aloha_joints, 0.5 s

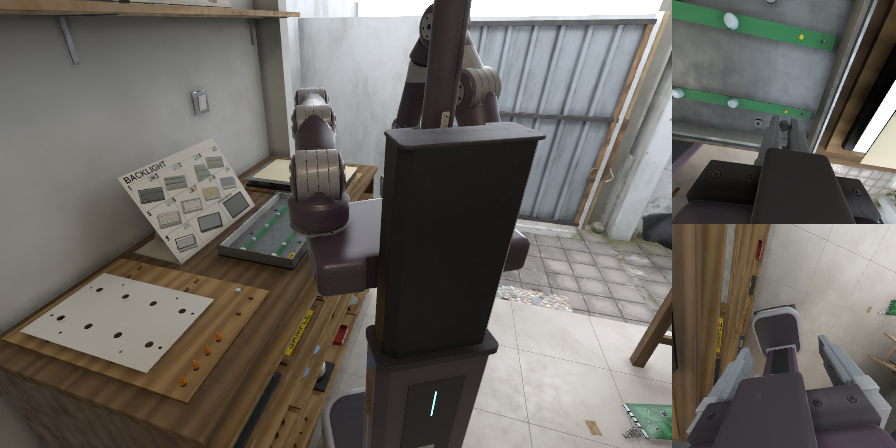R joints -17 28 1 136 0 15 18, 335 -104 152, 0 0 -100, 0 -100 0, 94. L joints -6 66 7 58 -1 50 67, 591 133 71, -1 1 -100, 87 -49 -2, 15. Torso joints 762. Base. Camera -607 278 637, 85 -16 -50, -19 -98 -1
[-0.108, 1.144, 0.124, 1.011, -0.010, 0.874, 1.169, 0.15, -0.303, 0.483, 0.019, 2.374, -0.004, 0.265, 0.307, 1.00, 0.762, 0.000, 0.000, 0.000]

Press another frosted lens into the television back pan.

[-0.108, 1.173, 0.127, 0.992, -0.009, 0.855, 1.168, 0.00, -0.302, 0.484, 0.019, 2.373, -0.002, 0.266, 0.304, 1.00, 0.762, 0.000, 0.000, 0.000]
